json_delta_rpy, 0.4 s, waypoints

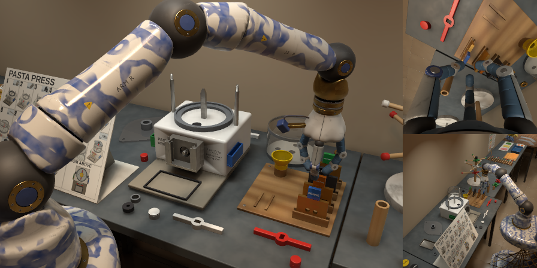R 451 -449 150, 0 2 -100, 98 -22 0, 24, tips 0 -20 147, 18 10 147, -18 10 146. Base. Camera -327 -366 654, 85 20 -48, 22 -98 -2

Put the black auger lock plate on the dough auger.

{"arm": {"position": {"x": -0.8, "y": -6.5, "z": -0.6}, "rotation": {"roll": -0.3, "pitch": -0.4, "yaw": -1.5}, "index": {"index_x": 0.3, "index_y": 0.1, "index_z": 0.1}, "middle": {"middle_x": 0.1, "middle_y": -0.1, "middle_z": 0.0}}}
